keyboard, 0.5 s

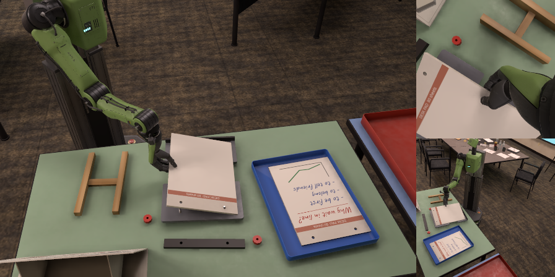R -144 1070 912, 76 64 -7, -65 76 -6, 6, tips 15 43 123, 21 65 125, 4 62 125, -13 62 122. Base. Camera 1170, -1 71 70, 100 1 0

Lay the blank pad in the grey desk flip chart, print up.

> a4 f15 i1 e1 j2 x6
